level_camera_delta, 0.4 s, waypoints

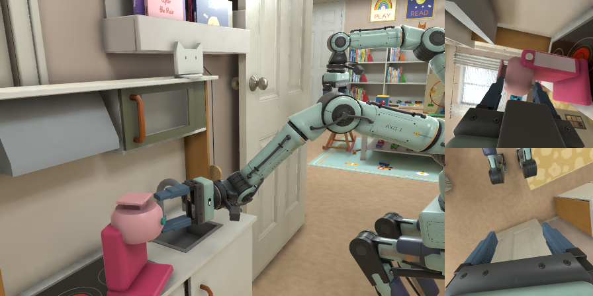R 399 165 1249, 0 100 0, -71 0 -71, 94. L -135 309 693, -78 0 -63, 0 100 0, 62. Camera 464, 0 24 97, 100 2 0

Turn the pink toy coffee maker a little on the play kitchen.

L484499484500501500501
